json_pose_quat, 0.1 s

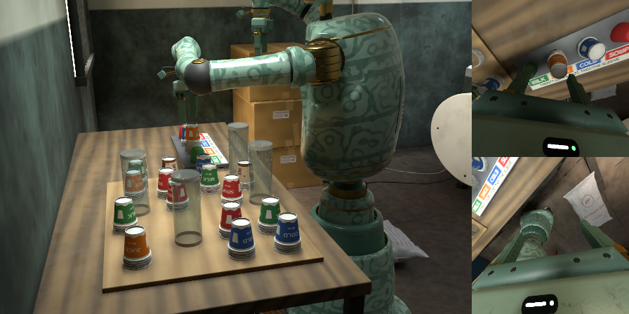R 350 -264 327, 0 0 -100, 0 -100 0, 110. L 521 80 152, 2 0 -100, -12 -99 0, 69. Base. Camera -35 1534 519, 25 -92 -31, -97 -26 -2
{"right": {"position": [0.350, -0.264, 0.327], "rotation": [0.000, -1.000, 0.000, 0.001], "gripper": 0.110}, "left": {"position": [0.521, 0.080, 0.152], "rotation": [0.002, -0.998, 0.059, -0.008], "gripper": 0.069}, "base": [0.000, 0.000, 0.000]}

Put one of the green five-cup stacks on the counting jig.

{"right": {"position": [0.350, -0.263, 0.327]}, "left": {"position": [0.528, 0.114, 0.171], "rotation": [0.002, -1.000, 0.020, -0.016]}, "base": [0.000, 0.000, -0.001]}
